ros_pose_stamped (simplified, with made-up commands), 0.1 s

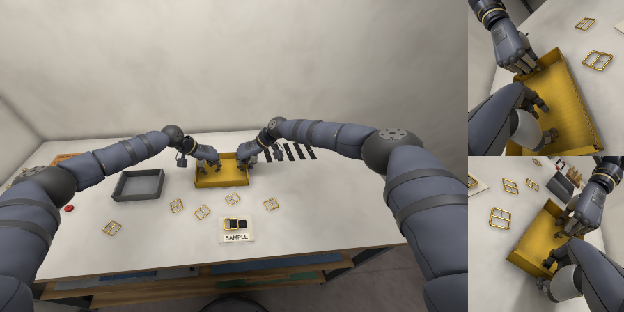R 601 -46 18, 3 0 -100, -5 100 0, 0, tips 16 36 123, 21 52 122, 6 38 73, -9 34 76, -21 41 54. L 589 94 17, 2 0 -100, -26 97 -1, 18, tips 15 -24 124, 15 -71 125, 6 -44 74, -10 -40 66, -21 -39 60. Base. Head 0 46. Camera 120 0 583, 70 0 -71, 0 -100 0
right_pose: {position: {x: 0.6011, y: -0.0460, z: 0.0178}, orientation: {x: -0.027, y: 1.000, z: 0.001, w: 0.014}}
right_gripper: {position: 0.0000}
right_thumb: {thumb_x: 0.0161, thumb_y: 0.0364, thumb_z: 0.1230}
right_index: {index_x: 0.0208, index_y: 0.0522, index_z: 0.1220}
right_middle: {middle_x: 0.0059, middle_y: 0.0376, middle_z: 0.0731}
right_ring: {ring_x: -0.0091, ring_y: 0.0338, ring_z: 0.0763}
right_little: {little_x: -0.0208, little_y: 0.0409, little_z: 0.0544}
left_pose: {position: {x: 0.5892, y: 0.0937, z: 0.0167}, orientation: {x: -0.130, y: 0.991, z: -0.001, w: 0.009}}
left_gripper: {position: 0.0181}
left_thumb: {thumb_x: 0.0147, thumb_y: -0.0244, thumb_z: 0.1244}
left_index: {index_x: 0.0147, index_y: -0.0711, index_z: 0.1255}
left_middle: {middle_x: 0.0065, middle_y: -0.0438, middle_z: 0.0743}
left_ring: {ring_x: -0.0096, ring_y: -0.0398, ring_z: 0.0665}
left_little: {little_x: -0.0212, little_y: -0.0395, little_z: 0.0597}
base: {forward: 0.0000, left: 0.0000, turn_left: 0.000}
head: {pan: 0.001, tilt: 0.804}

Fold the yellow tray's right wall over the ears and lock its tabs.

right_pose: {position: {x: 0.6028, y: -0.0480, z: -0.0032}, orientation: {x: -0.029, y: 1.000, z: -0.001, w: 0.002}}
right_thumb: {thumb_x: 0.0163, thumb_y: 0.0494, thumb_z: 0.1188}
right_index: {index_x: 0.0202, index_y: 0.0438, index_z: 0.1182}
right_middle: {middle_x: 0.0059, middle_y: 0.0375, middle_z: 0.0781}
right_ring: {ring_x: -0.0091, ring_y: 0.0328, ring_z: 0.0803}
right_little: {little_x: -0.0215, little_y: 0.0406, little_z: 0.0549}
left_pose: {position: {x: 0.5889, y: 0.0949, z: -0.0094}, orientation: {x: -0.127, y: 0.992, z: 0.004, w: -0.002}}
left_gripper: {position: 0.0035}
left_thumb: {thumb_x: 0.0177, thumb_y: -0.0314, thumb_z: 0.1233}
left_index: {index_x: 0.0154, index_y: -0.0706, index_z: 0.1258}
left_middle: {middle_x: 0.0064, middle_y: -0.0430, middle_z: 0.0738}
left_ring: {ring_x: -0.0096, ring_y: -0.0398, ring_z: 0.0666}
left_little: {little_x: -0.0210, little_y: -0.0395, little_z: 0.0598}
